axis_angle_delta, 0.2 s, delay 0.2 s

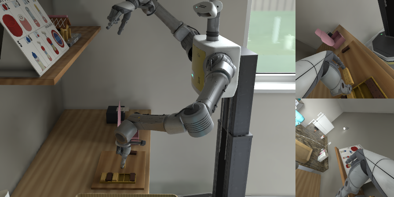R 558 100 1510, 46 14 -87, 53 75 40, 68, tips 9 -6 134, 17 108 136, 7 47 80, -10 44 72. L 555 256 907, 17 4 -98, 13 99 6, 34, tips 13 -16 134, 16 -85 136, 7 -48 68, -11 -47 60. Base. Camera 661 1626 1784, -15 -92 -37, -99 17 -1

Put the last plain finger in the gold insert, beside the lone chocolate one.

right position: 0.0 0.0 0.0; gripper: 6.8; thumb: 0.0 0.0 0.0; index: 0.0 0.0 0.0; middle: 0.0 0.0 0.0; ring: -0.1 -0.1 0.0
left position: -0.9 6.5 0.0; rotation: 0.27 -0.77 -0.58 4.7; gripper: 1.9; thumb: 0.0 -1.2 -0.1; index: 0.1 1.2 -0.1; middle: 0.0 0.0 0.0; ring: 0.0 0.0 0.0
base: 0.0 0.0 0.0
